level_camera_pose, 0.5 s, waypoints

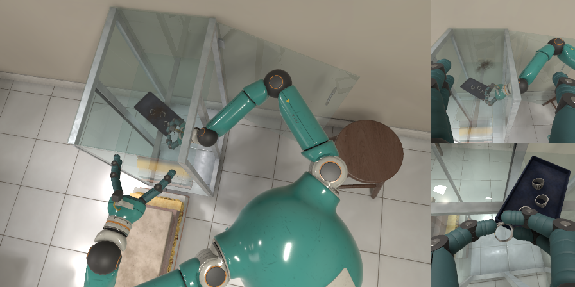R -301 1246 406, -74 61 28, 24 -15 96, 12, tips 0 -16 130, 12 6 130, -12 18 131. L -261 823 172, 22 32 92, 97 2 -24, 126, tips 0 75 145, 12 -74 147, -12 -74 147. Camera 1292, -9 96 27, 100 9 0
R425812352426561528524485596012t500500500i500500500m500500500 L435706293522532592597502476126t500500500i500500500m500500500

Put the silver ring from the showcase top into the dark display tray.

R398811363435547560565494575000t500503499m500496498
